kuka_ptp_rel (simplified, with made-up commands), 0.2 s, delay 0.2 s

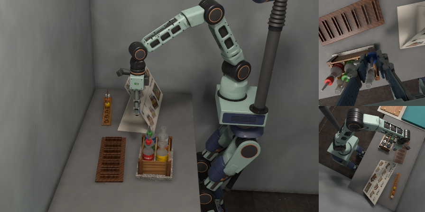R joints -35 27 -11 94 5 59 21, 491 227 230, 1 0 -100, 2 -100 0, 24. Torso joints 379. Base. Camera 347 1666 1110, 3 -86 -51, -100 -5 4

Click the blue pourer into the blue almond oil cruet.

PTP_REL {A1 -1.37, A2 -0.69, A3 1.64, A4 2.94, A5 -0.44, A6 -2.24, A7 -1.45}
GRIP(0.5)
